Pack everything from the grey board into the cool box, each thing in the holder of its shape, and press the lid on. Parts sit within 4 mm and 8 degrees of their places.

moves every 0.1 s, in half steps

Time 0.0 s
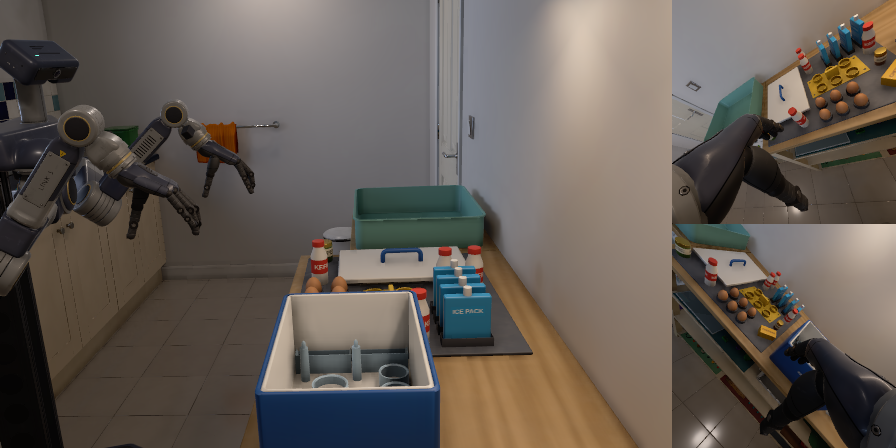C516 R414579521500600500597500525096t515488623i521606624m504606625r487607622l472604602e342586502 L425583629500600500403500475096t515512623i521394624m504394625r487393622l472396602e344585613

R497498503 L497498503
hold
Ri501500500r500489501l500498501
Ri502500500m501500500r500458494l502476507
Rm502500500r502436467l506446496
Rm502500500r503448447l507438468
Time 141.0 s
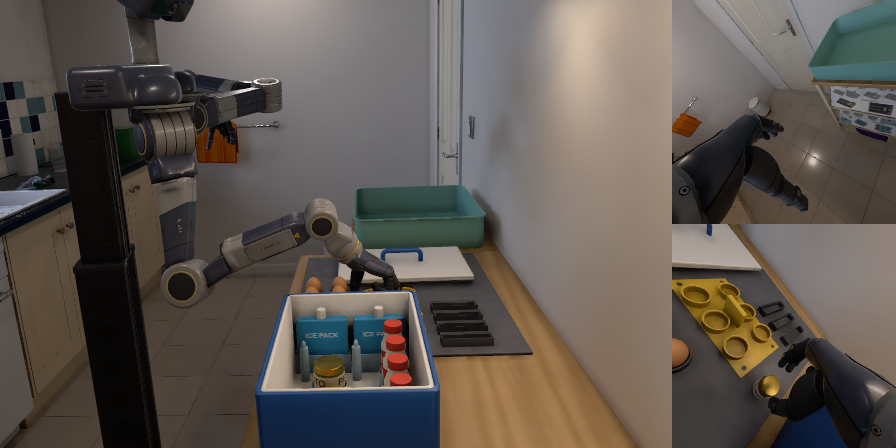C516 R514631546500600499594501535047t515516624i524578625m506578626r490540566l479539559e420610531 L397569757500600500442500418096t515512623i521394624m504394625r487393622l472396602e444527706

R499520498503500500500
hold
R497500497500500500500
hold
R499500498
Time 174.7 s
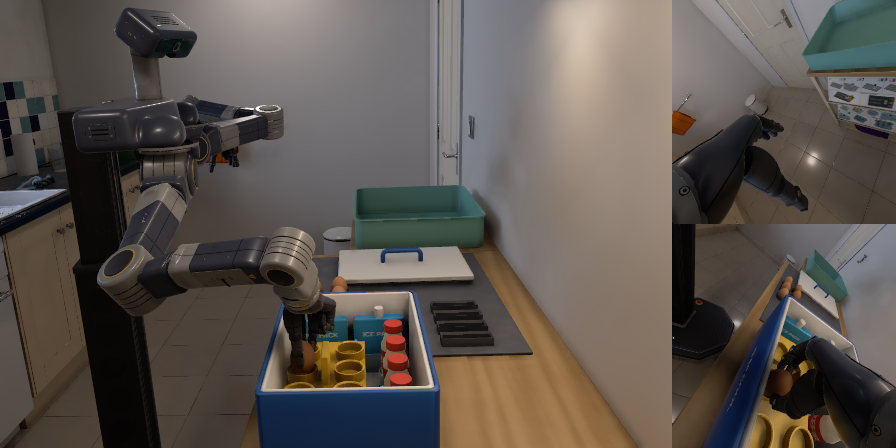C516 R481623478500600500516500599035t515521624i524572625m507570625r490542556l478542551e414588479 L397589757500600500442500418096t515512623i521394624m504394625r487393622l472396602e445547706

R498498504
hold
hold
hold
R497506500e496496498
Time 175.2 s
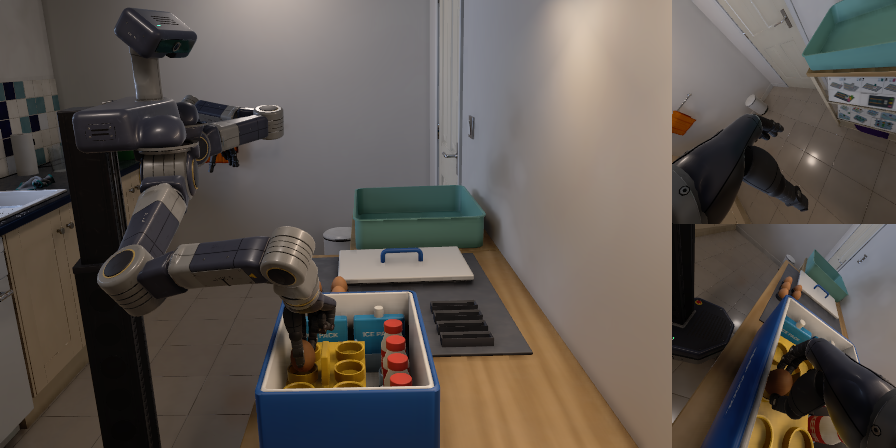C516 R482622478500600500516500599035t515521624i524572625m507570625r490542556l478542551e414588479 L397589757500600500442500418096t515512623i521394624m504394625r487393622l472396602e445547706

R496512498502502499500
R496514498
R499512498
R500508500
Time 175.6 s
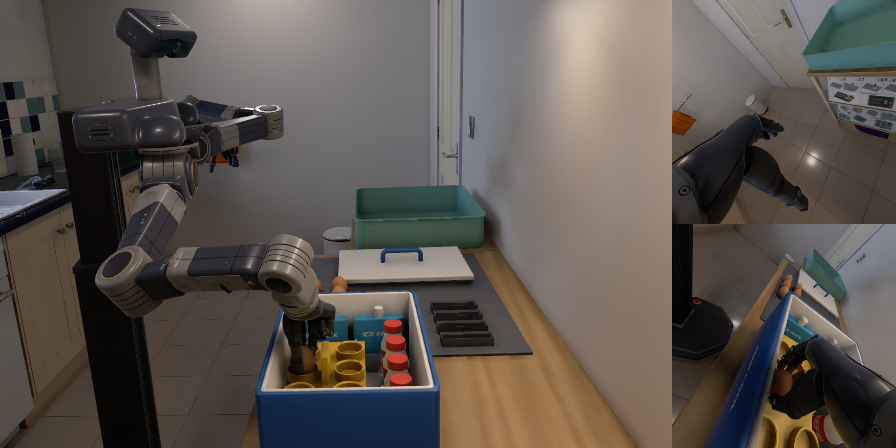C516 R481625478500600500517500598035t515521624i524572625m507570625r490542556l478542551e413589479 L397589757500600500442500418096t515512623i521394624m504394625r487393622l472396602e445547706

R498502501
hold
Rt502512498m500494499r500501500
Rt501509498i500495499m500496499
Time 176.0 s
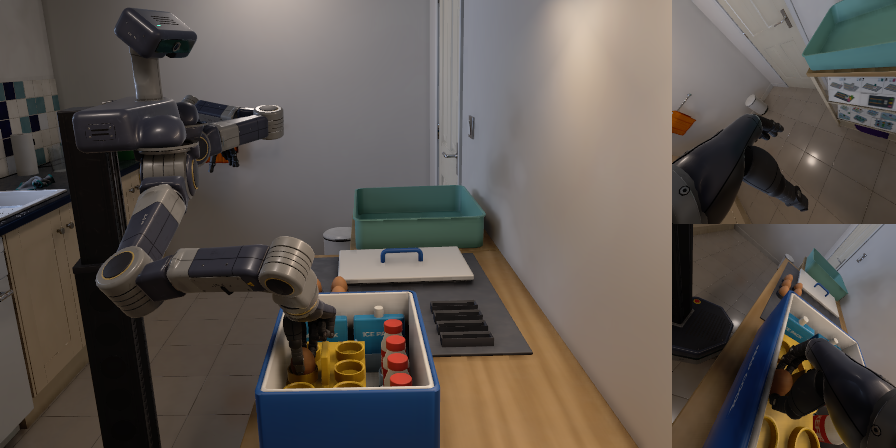C516 R481626478500600500517500599035t515521624i524572625m507570625r490542556l478542551e413589479 L397589757500600500442500418096t515512623i521394624m504394625r487393622l472396602e445547706

Rt500503500i500498500m500499500
Rt499499500i500501500m500501500r500499500
Rt500498500i500502500m500502500
Rt500497500i500504500m500503500
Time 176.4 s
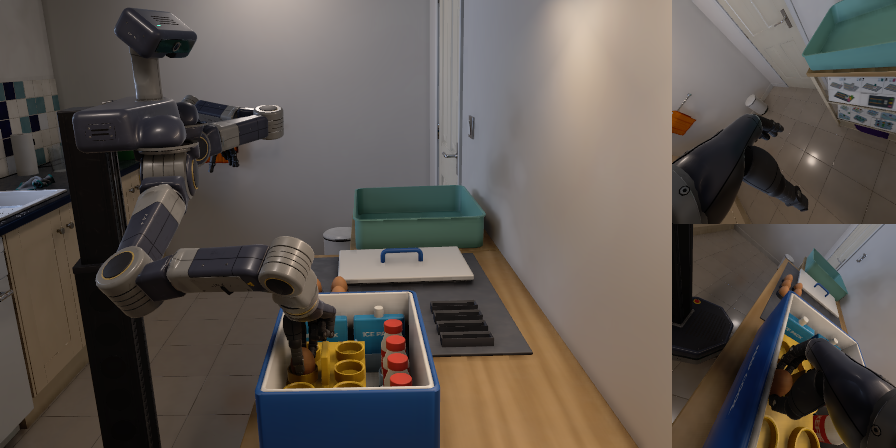C516 R481626478500600500517500599038t515519625i524573626m507571626r490542556l478542551e413589479 L397589757500600500442500418096t515512623i521394624m504394625r487393622l472396602e445547706

Rt500496500i500505500m500504500
Rm500505500r500500503l500498504
Rt500498500i500502500r500499504l500499503
Rr500499507l501498506
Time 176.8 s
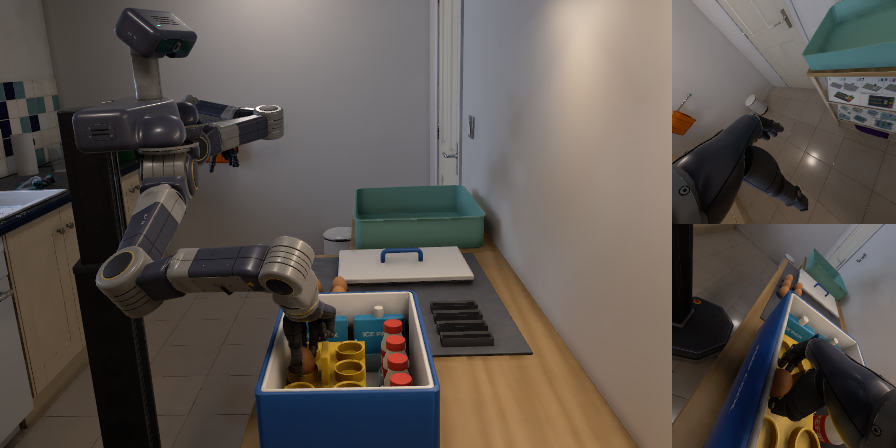C516 R481626478500600500517500599047t515516625i524578625m507577626r490541559l478540554e413589479 L397589757500600500442500418096t515512623i521394624m504394625r487393622l472396602e445547706

hold
R497498500r500499504l500500503
R497488500t500501500r500500502l500500502
R497476500r500500502l500500502
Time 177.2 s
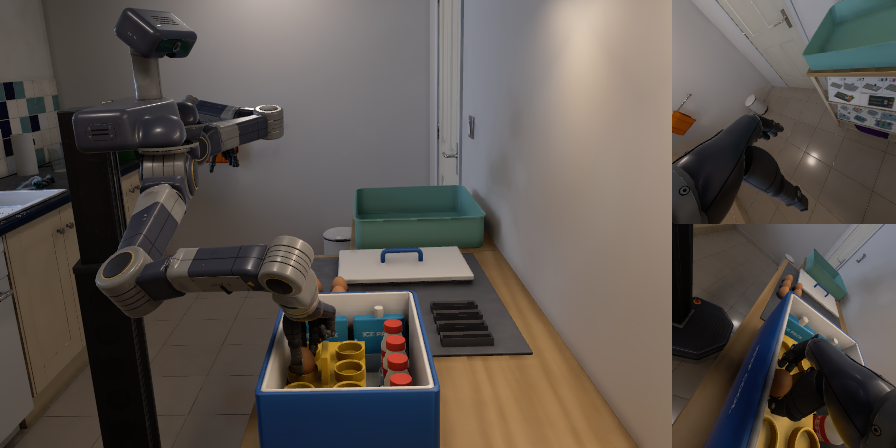C516 R481625478500600500517500599047t515516625i524578625m507578626r490540564l478540558e413589479 L397589757500600500442500418096t515512623i521394624m504394625r487393622l472396602e445547706

R498458501
R498444501e505472488
R498434501r500500501e500454482
R497432500e499446480
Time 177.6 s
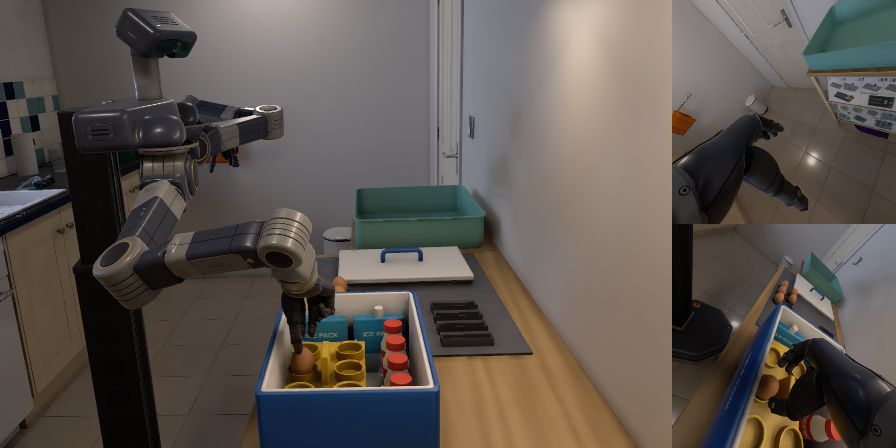C516 R481614478500600500517500599046t515516625i524578625m507578626r490540566l479539559e413582477 L397589757500600500442500418096t515512623i521394624m504394625r487393622l472396602e445547706

R497446500e500460487
R497468500e501472492
R499486498
R499496498
